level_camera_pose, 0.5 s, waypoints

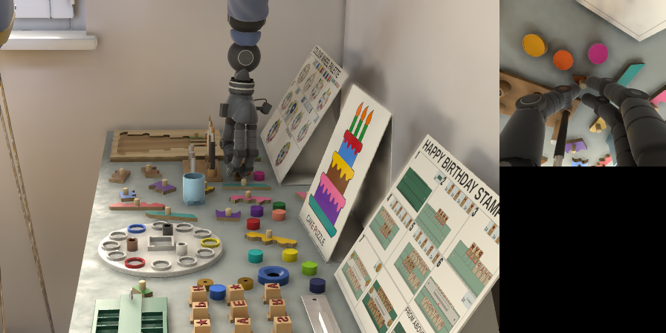R -23 615 1881, -6 99 -9, 47 -5 -88, 4, tips 0 -15 177, 15 14 178, -15 9 178. Camera 648, 1 31 95, 100 -2 0
R494654720494599491547495412004t500500500i500500500m500500500

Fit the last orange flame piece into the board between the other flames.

R494650721493599491546495412000t500504499i500497499
